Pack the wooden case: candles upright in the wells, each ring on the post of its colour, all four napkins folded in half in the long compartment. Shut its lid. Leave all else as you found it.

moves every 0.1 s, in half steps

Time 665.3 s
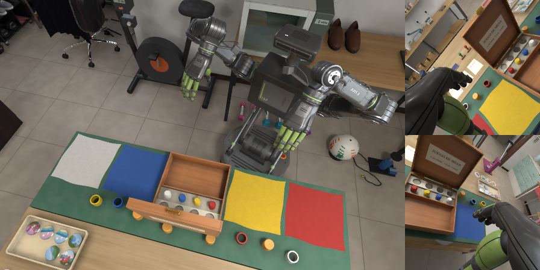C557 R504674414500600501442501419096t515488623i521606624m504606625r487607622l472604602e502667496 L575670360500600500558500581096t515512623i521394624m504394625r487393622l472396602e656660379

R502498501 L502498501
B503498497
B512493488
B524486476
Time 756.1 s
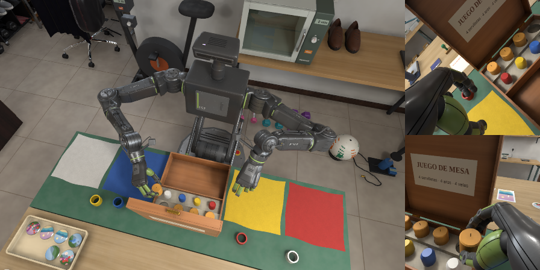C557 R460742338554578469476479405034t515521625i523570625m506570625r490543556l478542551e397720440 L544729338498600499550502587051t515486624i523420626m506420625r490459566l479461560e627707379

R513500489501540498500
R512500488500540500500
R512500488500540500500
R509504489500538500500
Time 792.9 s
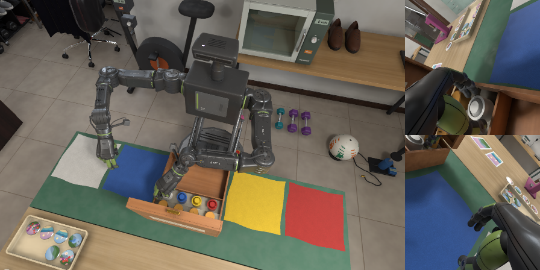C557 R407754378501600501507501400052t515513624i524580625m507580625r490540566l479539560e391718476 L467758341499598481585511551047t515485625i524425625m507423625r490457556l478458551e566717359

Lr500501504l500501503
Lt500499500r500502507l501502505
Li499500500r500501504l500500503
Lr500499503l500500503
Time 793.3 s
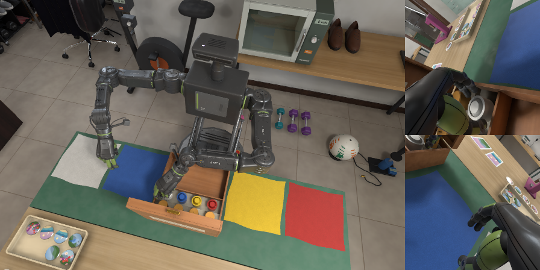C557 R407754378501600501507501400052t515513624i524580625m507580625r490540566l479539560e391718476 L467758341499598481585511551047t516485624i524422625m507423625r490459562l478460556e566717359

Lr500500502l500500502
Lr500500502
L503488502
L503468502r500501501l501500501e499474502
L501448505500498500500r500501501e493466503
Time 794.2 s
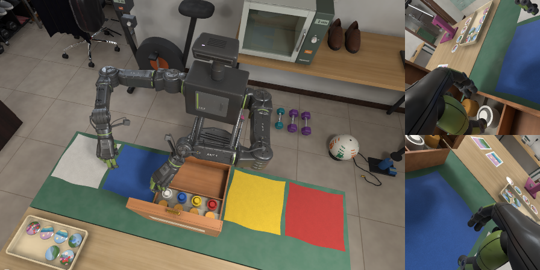C557 R407754378501600501507501400052t515513624i524580625m507580625r490540566l479539560e391718476 L463746346499599484581510557047t516484624i523423625m507423625r490460566l478461560e560709361

L451502554511476502500
R502502501 L453506554512474503500
R504512500500496500500 L457510556512476503500e433492525
R504522500500494500500 L464522555511476502500e442488526
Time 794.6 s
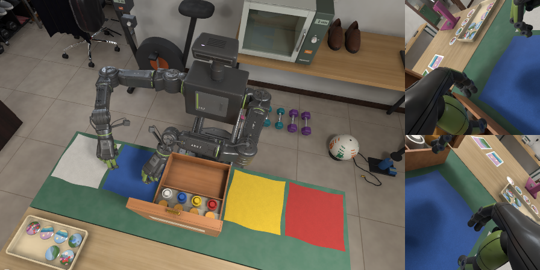C557 R407756378501600501508501400052t515513624i524580625m507580625r490540566l479539560e391718476 L453748358500600493569505572047t516484624i523423625m507423625r490460566l478461560e546708365

R503526499 L471536555511476502500e448500524
R503526499499498502500 L481546547509480501500
R502526501 L489552533507486500500
R503524502 L494546517504492500500
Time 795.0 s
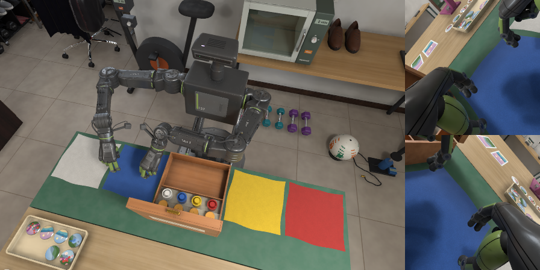C557 R407762378501600500511500401052t515513624i524580625m507580625r490540566l479539560e391720476 L447758368500600500558500582047t516484624i523423625m507423625r490460566l478461560e537711369

R503520502 L499540509502498501500
R502512501 L502526504
R502504501
R502498501500500500500 L503500499
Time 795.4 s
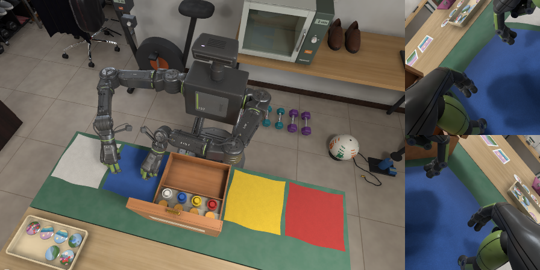C557 R407766378501600501511500401052t515513624i524580625m507580625r490540566l479539560e391720477 L447764369500600500557500582047t516484624i523423625m507423625r490460566l478461560e537715369

hold
hold
R503506499e500492500 L500508500t499502500i500497500m500497500
R503518499 L500518500
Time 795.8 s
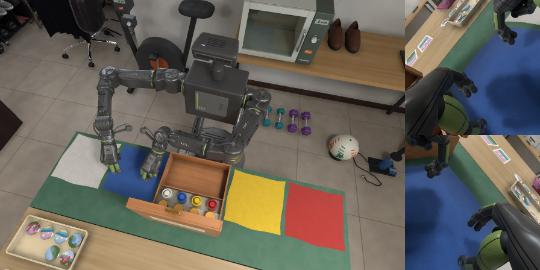C557 R407767378501600500511500401052t515513624i524580625m507580625r490540566l479539560e391720477 L447765369500600500557500582049t515485624i523421625m507421625r490460566l478461560e537715369

R503524499 L500524500
R503524499 L500524500t500501500
R503518499 L500518500
R502516501 L502516501
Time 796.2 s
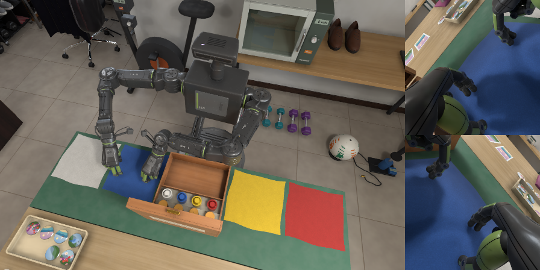C557 R407772378501600501511501401052t515513624i524580625m507580625r490540566l479539560e391720476 L446770369500600500557500582051t515486624i523420625m507420625r490460566l478461560e536717369

R503514502 L502512501
R502510501 L502510501
hold
Rt501501500
hold
Ri499500500
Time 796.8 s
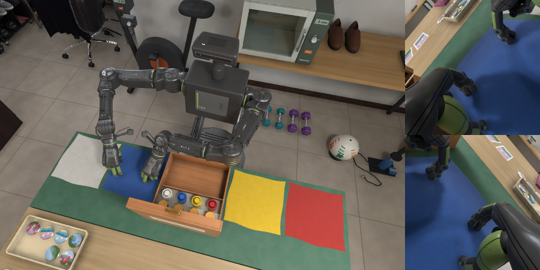C557 R407773378501600500511500401052t515513624i524580625m506580625r490540566l479539560e391720476 L447772369500600500557500582052t515486624i523420625m507420625r490460566l478461560e536719369

Rt501506500i499495500m500496500 Lt500495500i500505500m500505500
R502506501i500495500 L500502500
R502504501i500495500m500495500 L500504500t500495500i500505500
Rt500501500i500495500m500495500 Lt500495500i500505500m500505500
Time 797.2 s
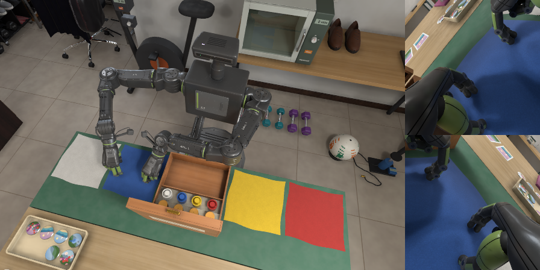C557 R407773378501600500511500401048t515514624i524578626m507576625r490540566l479539560e391720476 L446772369500600500557500582046t514485625i523425625m506423625r490460566l478461560e536719369

Ri500495500m500495500 Lm500505500
Ri500494500m500496500 Li500504500m500505500
R502504504m500495500 Lt501494500i500504500m500501500
Rt500501500i500497499m500496500 Li500504500
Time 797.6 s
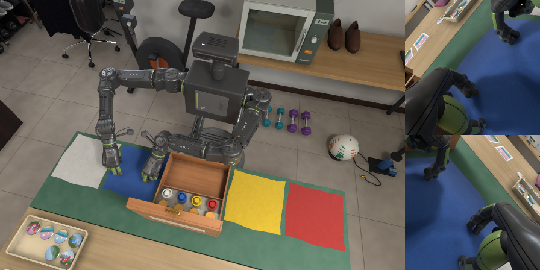C557 R407773377501600500511500401045t515513624i524576626m506571625r490540566l479539560e391720476 L446772369500600500557500582041t515483625i523430625m507424625r490460566l478461560e536719369

Ri500499499m500496500 Lt500494500i500504500
Rm500496500 Lt500493499i500504500
Rm500496500 Lt500493499i500504500m500501500
Rm500495500 Lt501493499i500504500
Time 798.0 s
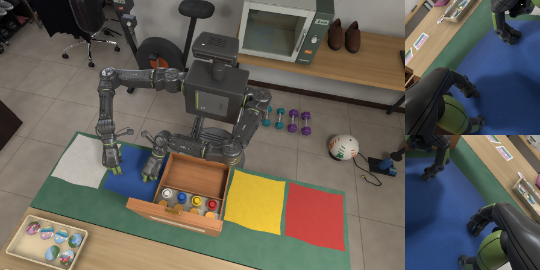C557 R407773378501600500511500401043t515514624i524575625m507568625r490540566l479539560e391720476 L446772369500600500557500582034t514478624i523434625m507424625r490460566l478461560e536719369

Lt501495500i500505500
Rt501508500i499497500m500497499 Lt500496500i500505500
Rt502522497i499491499m499491497r500500498l500500498 Lt500496500i500506500
Rt503534492i498485497m499486494r500500497 Lt500495500i500501500
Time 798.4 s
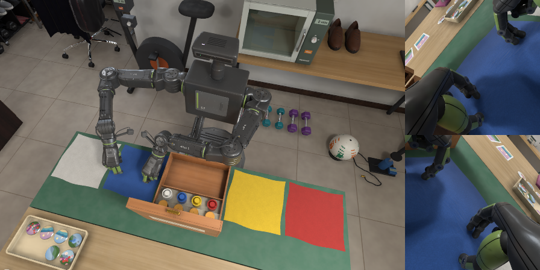C557 R407773378501600501511501401029t515521624i523570624m506561623r490540565l479539559e391720476 L446772368499600500557501582028t515473624i524436626m507424625r490460566l478461560e536719369

Rt503537489i499485496m499486494r500500497l501500497 Lt500496500
Rt502525491i499487497m500488496r500500497l501501497 Lt500496500i500500499
Rt498487506i501503503m501504505r500500503l500500502 Lt500496500
Rt498480508i501504503m501509505 Lt500496500
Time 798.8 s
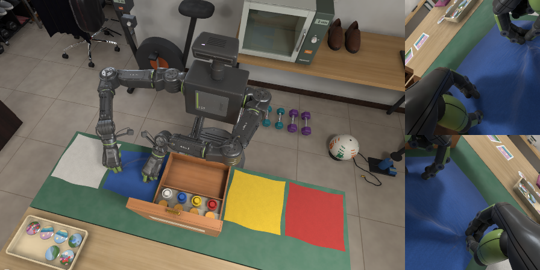C557 R407773378501600500511500401001t517541620i523559623m506554623r490540564l479539558e391720476 L446772369500600500557500582024t515469625i524435626m507424625r490460566l478461560e536719369

Ri501503502 L503506502t500495500
Ri501501502 Lt500495500
Ri501499501 Lt500495500
Ri500498501 Lt501493498i499504499m500504499
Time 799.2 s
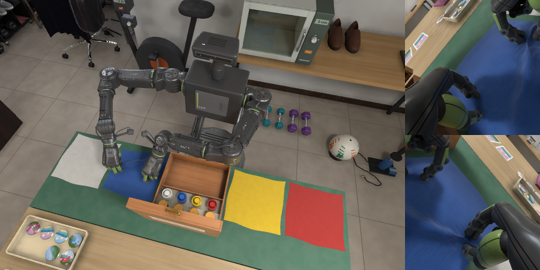C557 R407773378501600500511500401015t516531624i524560625m507561625r490540566l479539560e391720476 L446772369500600501557500582022t514467625i524436625m507424625r490460566l478461560e536719369

Ri500496501 Lt502480492i499511497m499511497r500500497l501499498
Ri500495500 Lt504469486i498516495m499516495
Ri500494500 Lt504470486i498514495m499514496r500500497l501499497
Rt500505500i500496499m499499500 Lt503483491r500500497l501500497
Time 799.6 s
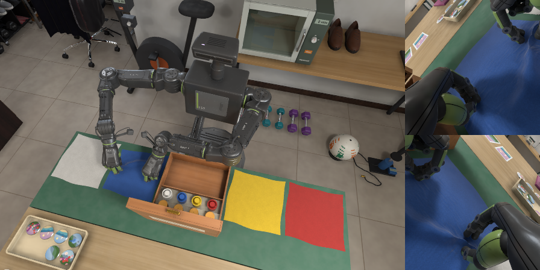C557 R407772377501600500510499401016t516528624i524557626m507561625r490540566l479539560e391720476 L446773369500600500557500582000t515446618i523444623m505439621r490460563l479460557e536719369

Rt501518495i498491496m499493497r500500498l500501498 Lt500514507i500499502m501497504r500500503l500501502
Rt503530489i497485493m499487494r500500497l501500497 Lt500513507m501498504
Rt503530486i496483492m499486493l501500497 Lt501510506i500500502m501500503
Rt503523489m500490496r500500497l501500497 Lt501501502i501502501m500504501
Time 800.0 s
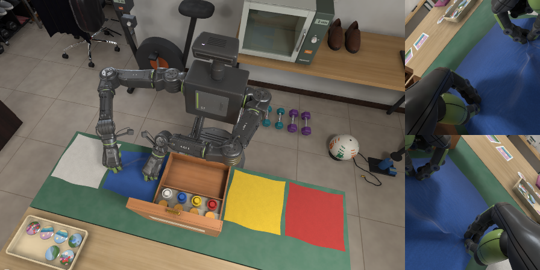C557 R407773378501600500511500401000t515541621i520553624m505553622r490540563l479539557e391720476 L446772369500600500557500582000t514457624i523445625m506438625r490460566l479461559e536719369

Ri498484493r500500497 Lt501497500i501503500m500504500
Rr500500497l500500498 Lt500496500i500505500m500505500
Rt504524488i499482493m499490495r500500497l500500498 Li500505500m500501500
Rt502525488l500500498 Li500505500
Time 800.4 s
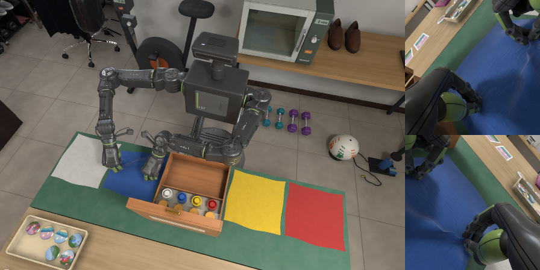C557 R407773378501600500510500401000t517541622i526551625m507551622r491540560l479539554e391720476 L446772368500600500557500582000t514456625i524448626m506440626r490460566l479461559e536719369

Rm498491496r500501497l500501498 Lt501493497i499504498m500504498
Rt502526487i493484493m498491496l500501498 Lt503479491i496512495m499513495r500500497l500499498
Rm499490495 Lt505468484i494516492m499518492l501500497
Rt503526487i493484493r499501499l500501499 Lt505467483i494518492m499515493r500500497l501500497
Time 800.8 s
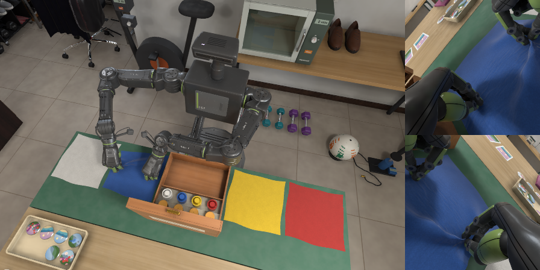C557 R407773378501600500511500401000t516541622i525550625m505550622r491541557l479540552e391720476 L446772368500600500557500582000t515450623i525453624m507445624r490460564l479461557e536719369

Lr500500497l501499497
Ri494483492r499501499l500501499 Li494513494r500500497l501500498
Rt503527487m499490495r500502499 Li494514493r500500497l500500498
Li495515492m498515492r500500497l500500498
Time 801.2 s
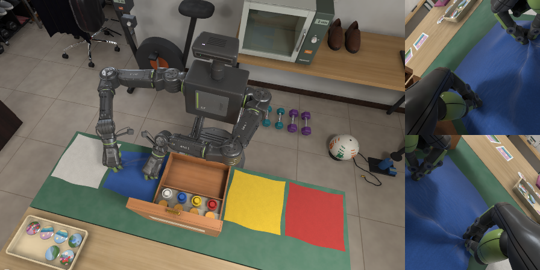C557 R407773378501600500511500401000t515541622i523551626m505550622r490542556l478542551e391720476 L446772369500600500557500582000t514449623i523452625m507444625r490460560l479461554e536719369

Ri495482492 Li495516492l500500498
Rm501490495 Lt505471484r500499497l500499498
Li495515493
Rt503528486m500489494 Ll500499499
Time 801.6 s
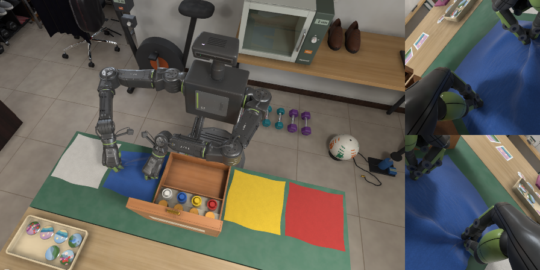C557 R407773378501600500511500401000t517541623i526550625m508550623r490543556l478542551e391720476 L447772368500600500557500582000t515450623i524453625m509444624r490459557l479460552e536719369

Rt503530486i492482492m497488494 Lt504470484m496516493r499499499l500499499
hold
Lt505469483r499499499l500499499
Rt504530485i493481491m501489493 Li494516492m497516492r500498499
